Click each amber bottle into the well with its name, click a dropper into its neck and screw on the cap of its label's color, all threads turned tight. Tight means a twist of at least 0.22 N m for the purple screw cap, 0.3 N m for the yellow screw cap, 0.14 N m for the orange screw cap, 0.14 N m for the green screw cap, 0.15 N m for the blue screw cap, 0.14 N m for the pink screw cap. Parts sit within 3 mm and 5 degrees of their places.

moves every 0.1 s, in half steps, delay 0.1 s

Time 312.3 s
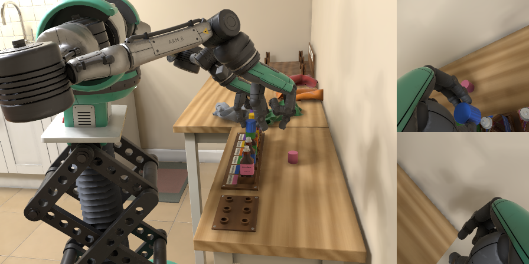C521 R533567435500600500600500509011t515529624i515565626m506544574r490540566l479539560e441527380 L530593509501600500400501491023t514473624i523435625m506435625r490458560l478460554e488559591

hold
hold
L500500500
hold
L500506498t501496499
L502516498
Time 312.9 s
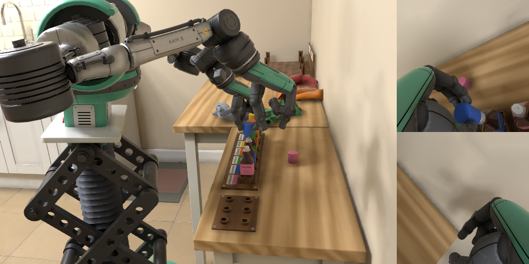C521 R533567435501600500600499509011t515529624i515565626m506544574r490540566l479539560e441527380 L529594507500600500401500490023t514473624i523435625m506435625r490458560l478460554e489560588

L502526498498500500500t500497500l501500501
L502528500m500502500r500501501
L500528500i500501500
L498524500t500496499l500500501
L498518500500510500500m500502499
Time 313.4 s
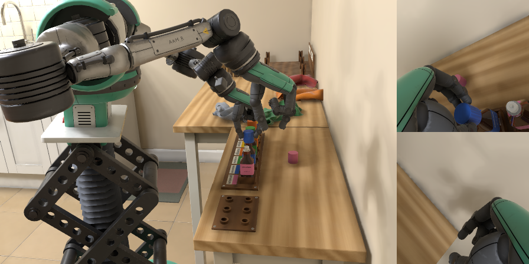C521 R533567435501600500600500509011t515529624i515565626m506544574r490540566l479539560e441527380 L529600507500600500401500490024t515474625i523435625m506435626r490459560l479460554e487563588

L500506500500526500500r500500501
L500500500500546500500t500497499e493478542
L500500500500564500500
L500500500498576500500
L498500500498582500500l500500501
